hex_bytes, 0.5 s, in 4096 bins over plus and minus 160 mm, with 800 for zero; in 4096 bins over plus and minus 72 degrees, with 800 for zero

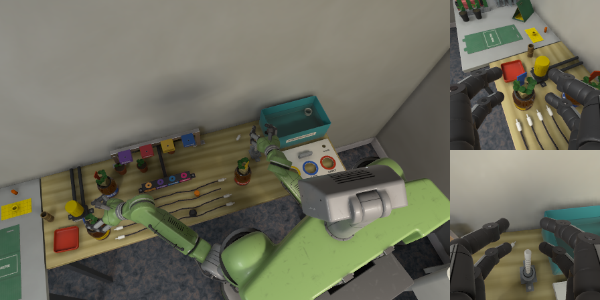R 176 1196 735, -18 44 88, 98 0 20, 38, tips 18 -27 147, 18 27 147, -18 27 147, -18 -27 147. L -452 1165 350, -81 57 9, 11 0 99, 57, tips 18 37 147, 18 -37 147, -18 -37 147, -18 37 147. Base. Camera 1446, 2 88 47, 100 -2 0

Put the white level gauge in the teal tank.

63F82497277F7FD83BB378008008008008008008008008008008008008007FD80A8008008008CF800800800800800800800800800800800800800800800
